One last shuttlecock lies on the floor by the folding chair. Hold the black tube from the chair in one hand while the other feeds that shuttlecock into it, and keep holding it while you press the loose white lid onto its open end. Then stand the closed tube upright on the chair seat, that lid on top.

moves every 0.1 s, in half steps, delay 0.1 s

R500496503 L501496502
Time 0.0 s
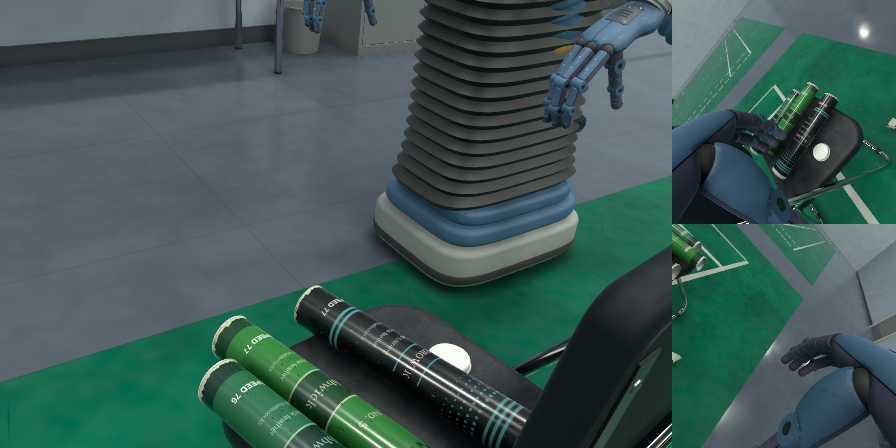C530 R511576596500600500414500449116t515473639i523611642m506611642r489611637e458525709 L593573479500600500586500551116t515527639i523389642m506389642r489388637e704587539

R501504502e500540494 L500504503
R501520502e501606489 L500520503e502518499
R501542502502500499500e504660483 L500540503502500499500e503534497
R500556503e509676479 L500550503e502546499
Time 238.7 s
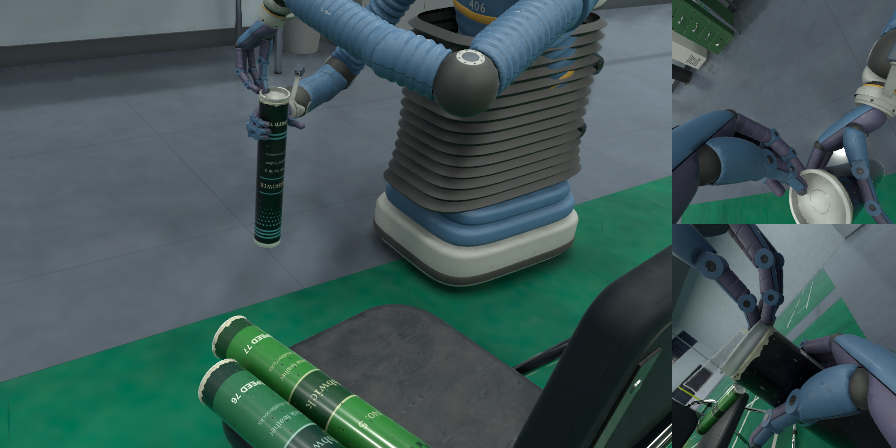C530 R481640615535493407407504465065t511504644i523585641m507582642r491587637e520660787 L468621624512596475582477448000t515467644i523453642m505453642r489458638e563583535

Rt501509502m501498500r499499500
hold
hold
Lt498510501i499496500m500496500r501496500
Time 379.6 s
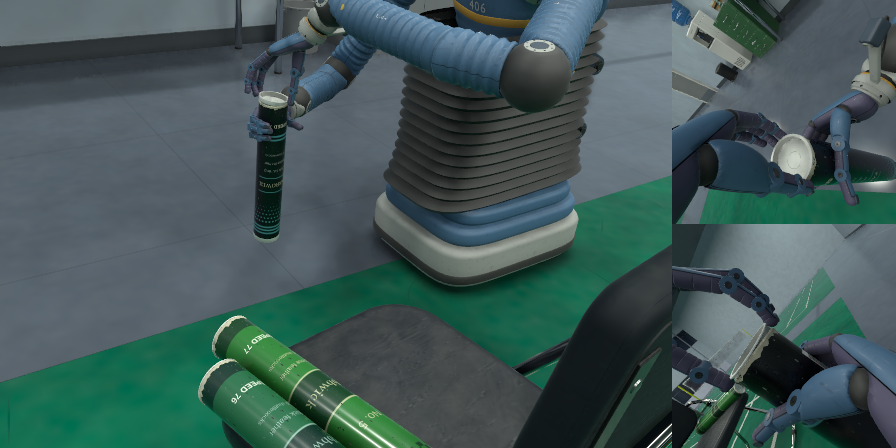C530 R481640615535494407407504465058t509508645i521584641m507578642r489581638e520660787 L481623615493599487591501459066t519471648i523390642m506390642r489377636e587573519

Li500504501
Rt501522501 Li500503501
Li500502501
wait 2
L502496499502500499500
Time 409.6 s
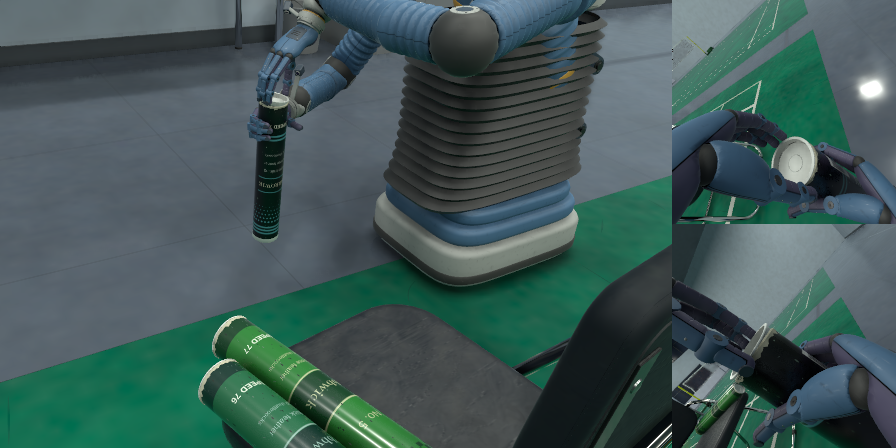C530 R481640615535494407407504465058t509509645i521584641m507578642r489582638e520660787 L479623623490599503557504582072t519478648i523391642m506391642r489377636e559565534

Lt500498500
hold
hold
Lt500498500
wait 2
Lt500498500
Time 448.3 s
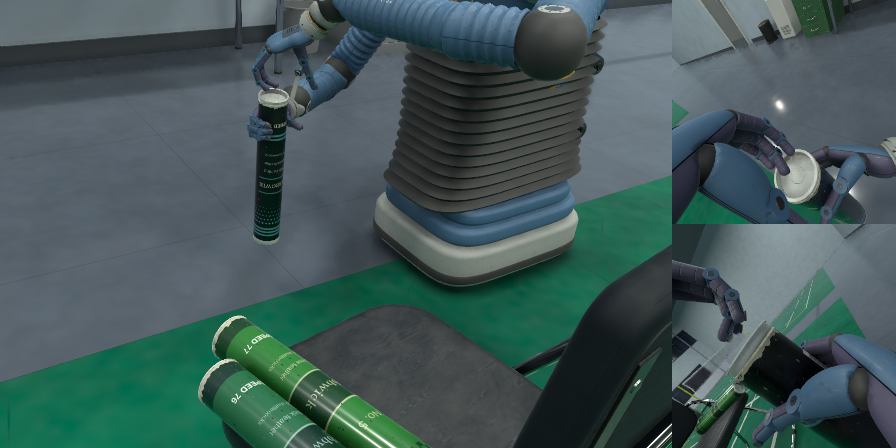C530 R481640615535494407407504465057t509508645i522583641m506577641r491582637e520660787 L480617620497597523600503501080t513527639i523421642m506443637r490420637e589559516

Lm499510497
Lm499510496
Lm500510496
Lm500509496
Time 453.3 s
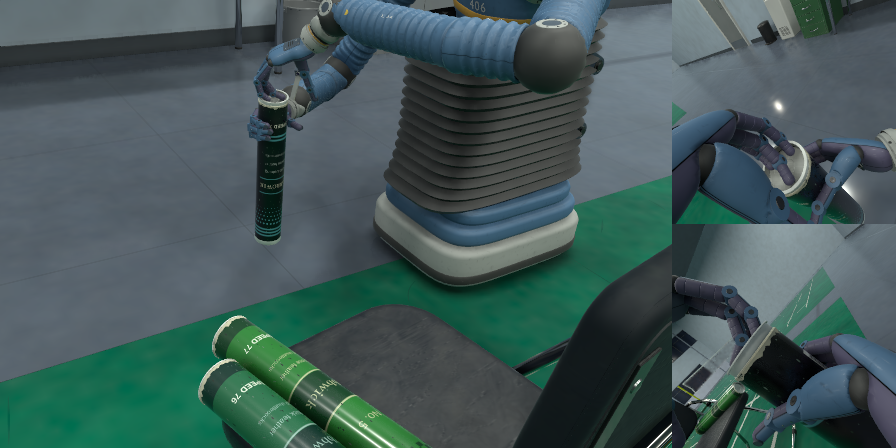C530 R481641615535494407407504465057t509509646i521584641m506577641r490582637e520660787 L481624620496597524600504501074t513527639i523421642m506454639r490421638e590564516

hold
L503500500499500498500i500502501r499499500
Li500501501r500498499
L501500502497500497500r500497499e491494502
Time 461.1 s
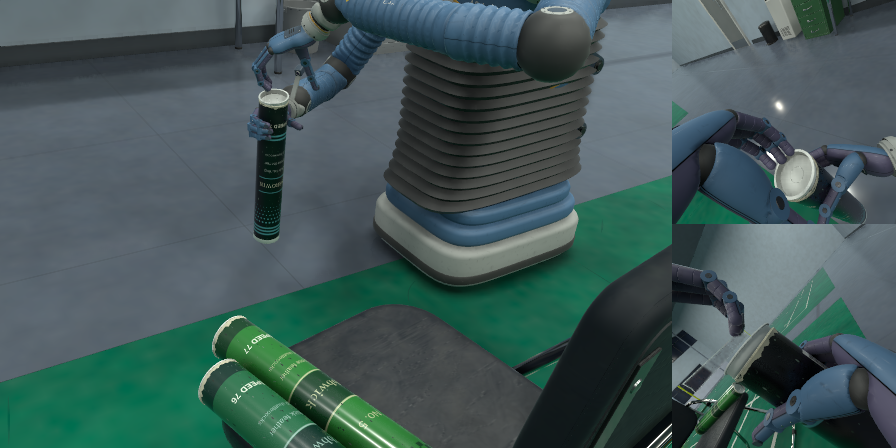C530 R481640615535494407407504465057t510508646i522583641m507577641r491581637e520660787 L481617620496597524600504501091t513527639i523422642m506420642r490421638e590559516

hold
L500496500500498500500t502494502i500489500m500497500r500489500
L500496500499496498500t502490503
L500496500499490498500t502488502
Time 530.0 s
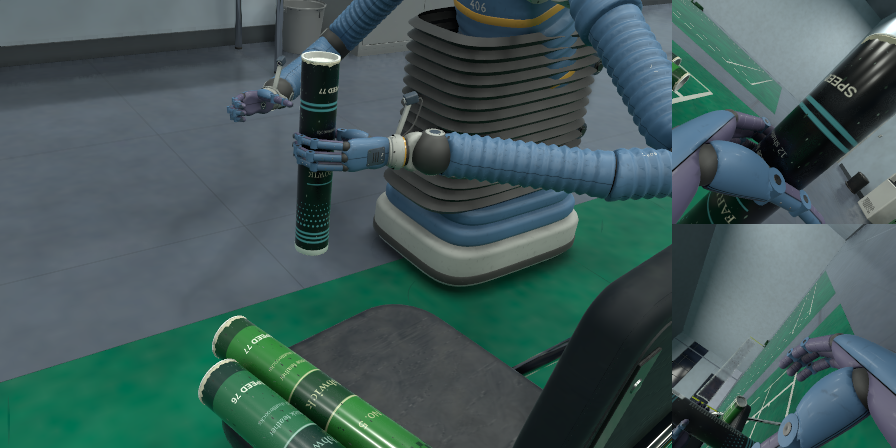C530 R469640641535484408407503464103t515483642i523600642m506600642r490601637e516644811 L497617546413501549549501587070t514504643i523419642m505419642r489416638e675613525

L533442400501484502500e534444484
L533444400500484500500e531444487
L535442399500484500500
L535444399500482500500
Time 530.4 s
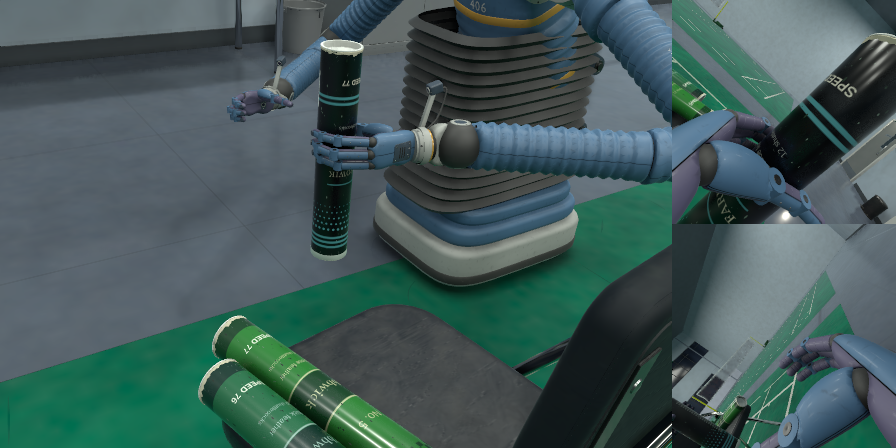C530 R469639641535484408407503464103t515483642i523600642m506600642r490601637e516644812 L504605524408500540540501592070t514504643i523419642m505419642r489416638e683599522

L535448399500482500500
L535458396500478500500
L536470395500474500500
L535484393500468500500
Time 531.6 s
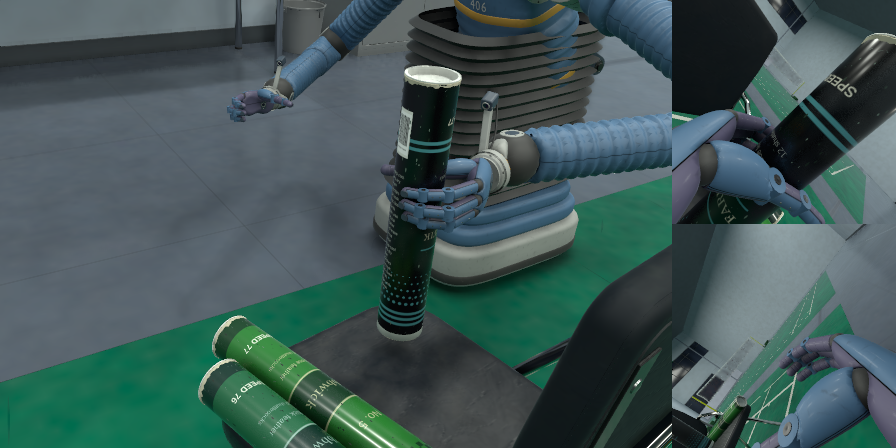C530 R469639641535484408407503464103t515483642i523600642m506600642r490601637e516644811 L527595451402500478478500598070t514504643i523419642m505419642r489416638e689584519

L513524463
L507510484t501490502i500510500m500505500r500504499
L503500497500498500500
hold
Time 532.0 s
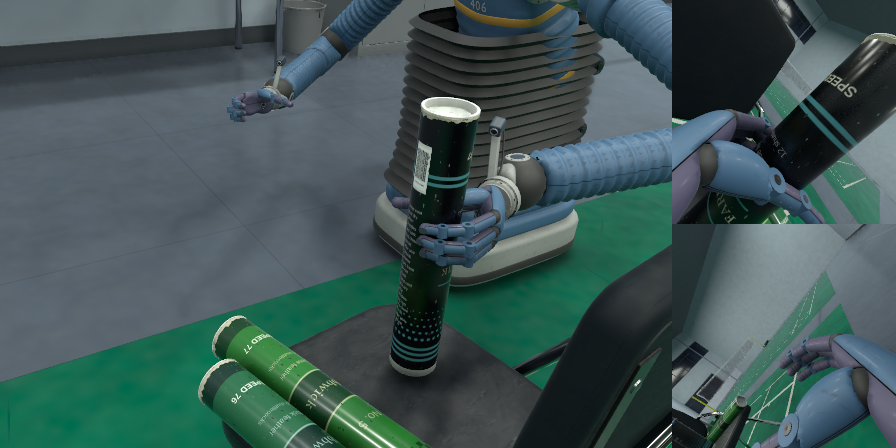C530 R469639641535484408407503464103t515483642i523600642m506600642r490601637e516644812 L530600441404500473473500596070t514504643i523419642m505419642r489416638e688588519

hold
L500496503
hold
L500494503
L498494504
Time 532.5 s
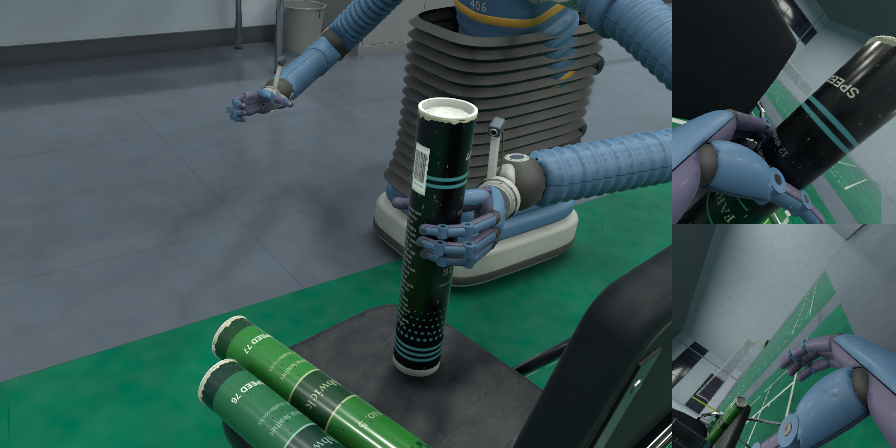C530 R469639641535484408407503464103t515483642i523600642m506600642r490601637e516644812 L530601441404500472472500596070t515505643i523419643m505419643r489416638e687588519

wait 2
L501494502
hold
L501496502
L503500503
L504506505500500503500
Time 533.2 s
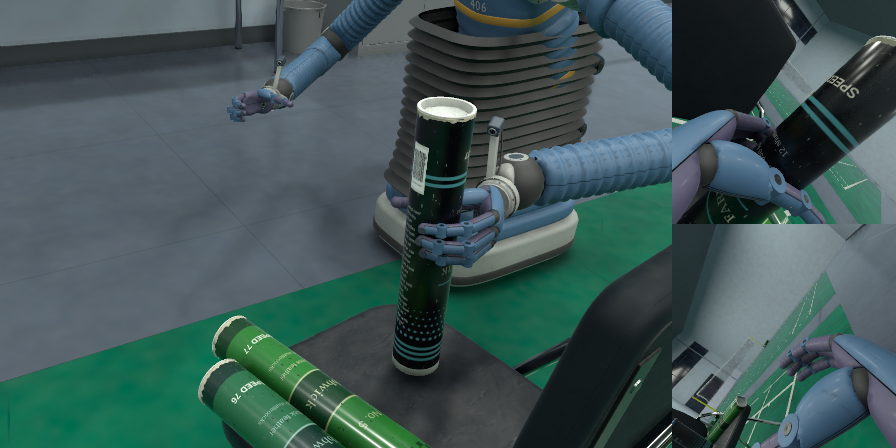C530 R469639641535484408407503464103t515483642i523600642m506600642r490601637e516644812 L530600441404500472472500596070t515505643i523419643m505419643r489416638e687588519

L504512505501500504500
L503514503
L501510502501500502500
L501506502t499489502m500504499r501503500
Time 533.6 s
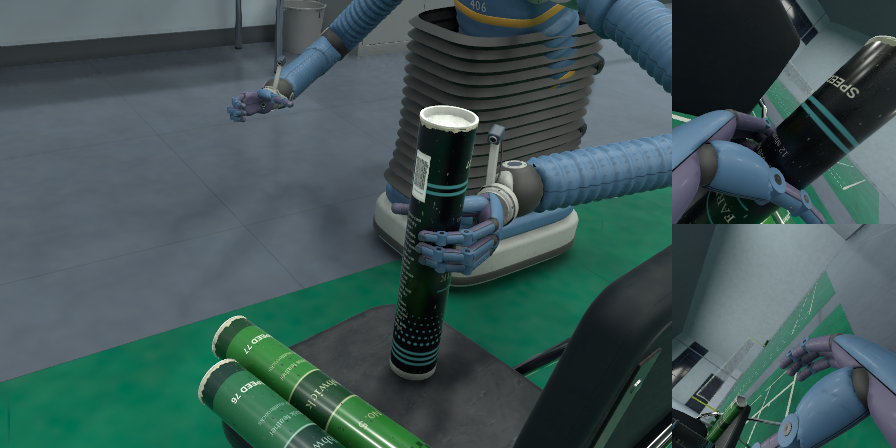C530 R469640641535484408407503464103t515483642i523600642m506600642r490601637e516644812 L530604442404498472472499596070t515505643i523419643m505419643r489416638e687591520

L501504502
hold
L500498503
hold
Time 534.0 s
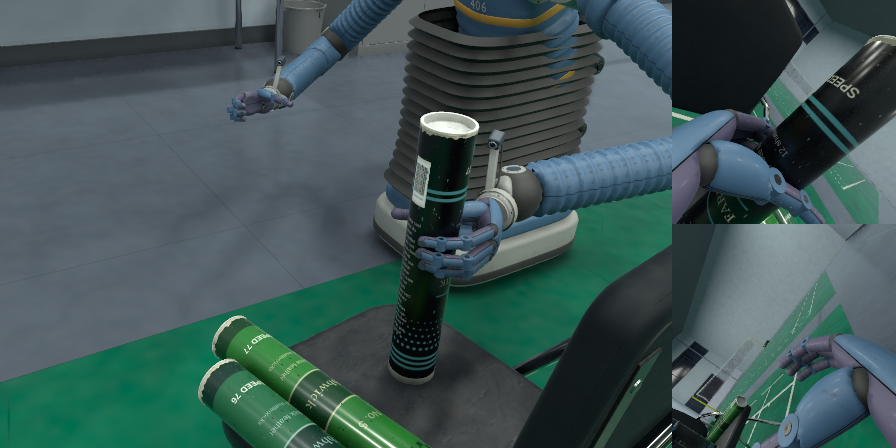C530 R469639642535484408407503464103t515483642i523600642m506600642r490601637e516644812 L530605442404498472472499596070t515505643i523419643m506419643r490416638e687592521

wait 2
L501498502t500494501i499505499m500502499r500502500
Lt499500500i500500501m500501500r499500500
Lt499502502i500499500m500499500r500499500
hold
Lt500498499i500499499m500499500r500499500
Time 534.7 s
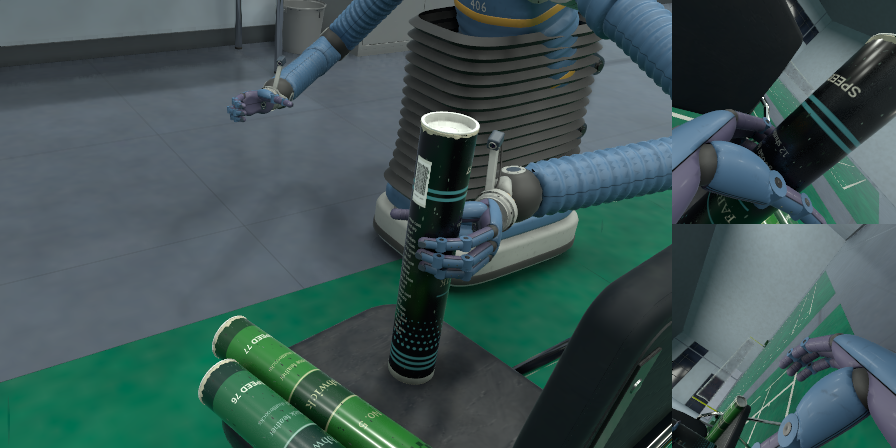C530 R469640641535484408407503464103t515483642i523600642m506600642r490601637e516644811 L531606442404498472472499596072t514506645i524418643m506418643r490415638e687592521

Lt501504497i500496500m500496500r500496500
Lt500509498i500491500m500491500r500491500
Lt501512499i500486500m500486500r500488499
Lt500514497i500486499m500485499r500488499
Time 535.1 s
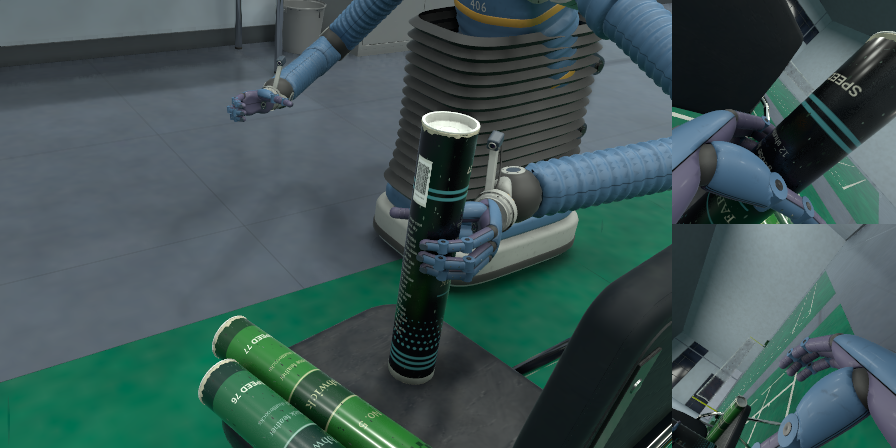C530 R469639641535484408407503464103t515483642i523600642m506600642r490601637e516644812 L530606442404498472472498596086t514512643i524411643m506411643r490408638e687592521

Lt501513496i499487499m500487499r500489499
Li499491500m500491500r500492500
Li500495500m500495500
Lt500501500
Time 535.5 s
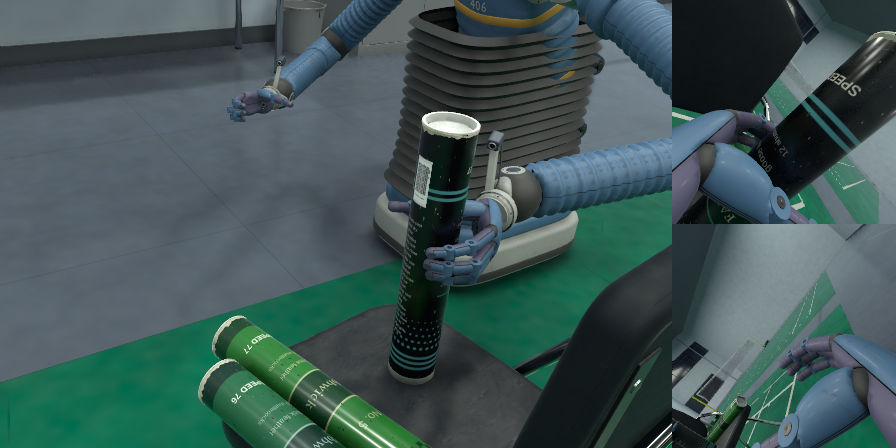C530 R469639641535484408407503464103t515483642i523600642m506600642r490601637e516644812 L530606442404498472472498596116t515526639i523395642m506395642r490395637e687592521

Lt500499500
Lt500498501
hold
Lt500498501
Lt499498501
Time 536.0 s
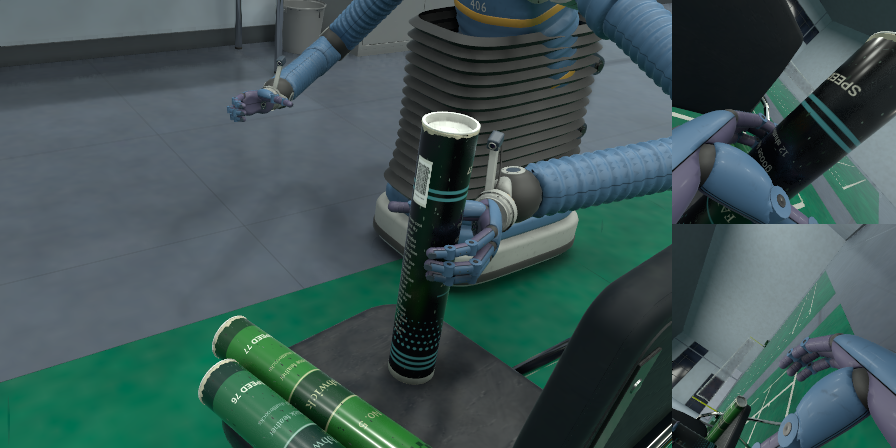C530 R469639641535484408407503464103t515483642i523600642m506600642r490601637e516644812 L530606442404498472472498596114t515523640i523394642m506394642r490394638e687592521

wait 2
L508494503
L518492506
L532492507
L545492509
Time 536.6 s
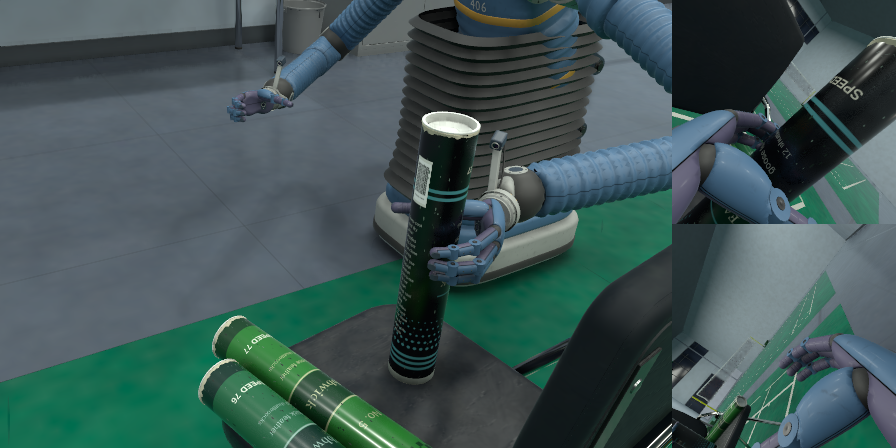C530 R469639641535484408407503464103t515483642i523600642m506600642r490601637e516644811 L532605442404498472472498596113t515522641i523394642m506394642r490394638e689590521

L554490511
L560486512
L564486516
L567486516
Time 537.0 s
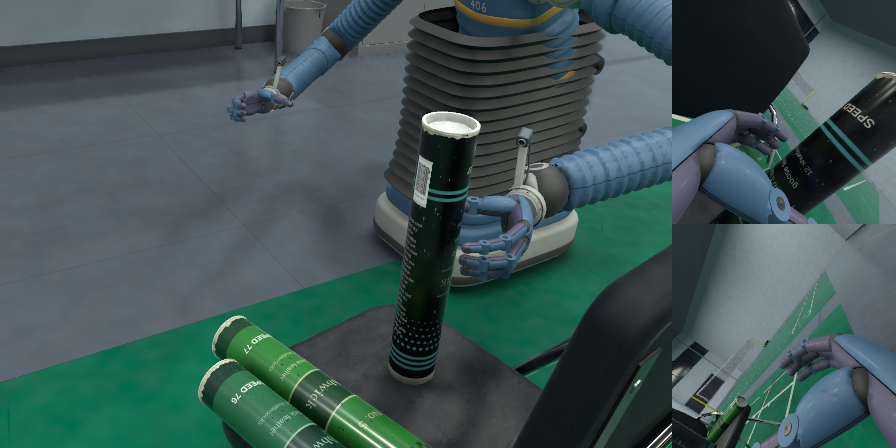C530 R469639641535484408407503464103t515483642i523600642m506600642r490601637e516644812 L543604444404498472472498596113t515522640i523394642m506394642r490394638e698576521

L565484521
L568482524e493346498
L564484519
L552486511
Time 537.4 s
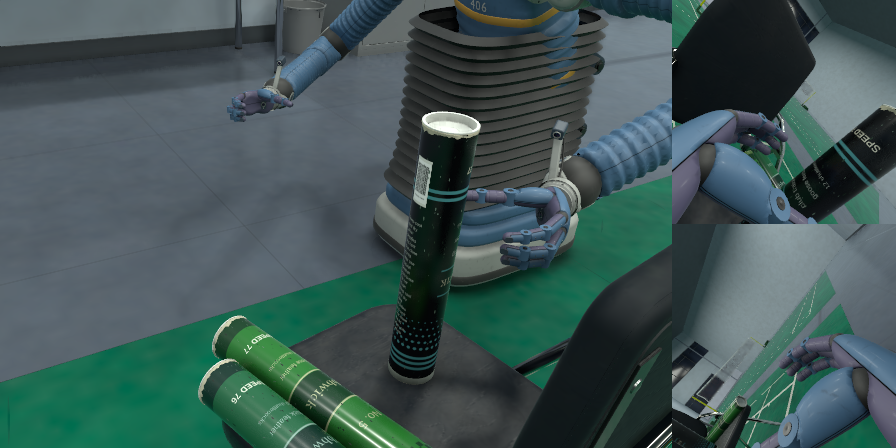C530 R469639642535484408407503464103t515483642i523600642m506600642r490601637e516644812 L557602449404498472472499596113t515522640i523394642m506394642r490394638e699542519

L531492508
hold
hold
hold
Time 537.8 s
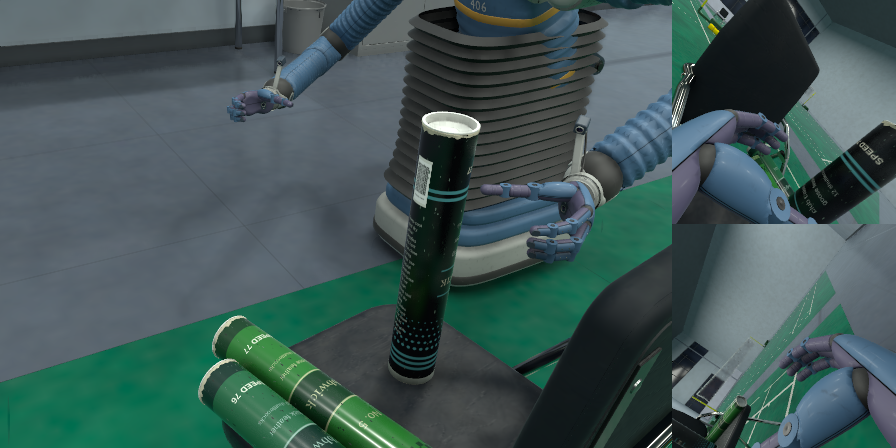C530 R469640641535484408407503464103t515483642i523600642m506600642r490601637e516644811 L564601450404498472472498596113t515522640i523394642m506394642r490394637e698530521

L501494502
hold
hold
hold
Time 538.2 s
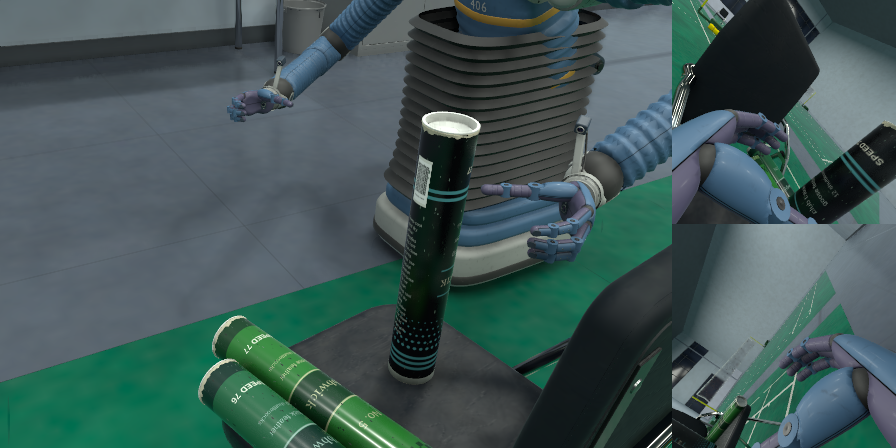C530 R469639641535484408407503464103t515483642i523600642m506600642r490601637e516644811 L565601450404498472472498596113t515522640i523394642m506394642r490394637e698530521

hold
hold
hold
hold
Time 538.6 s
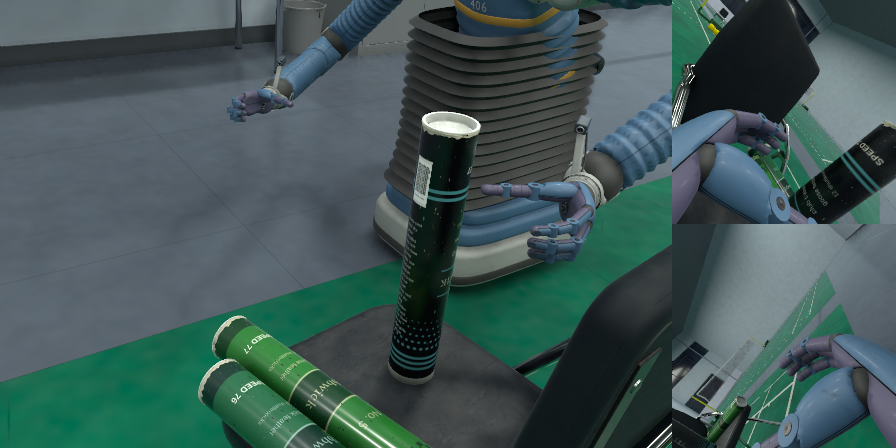C530 R469639641535484408407503464103t515483642i523600642m506600642r490601637e516644811 L565601450404498472472498596113t515522640i523394642m506394642r490394637e698530521

done
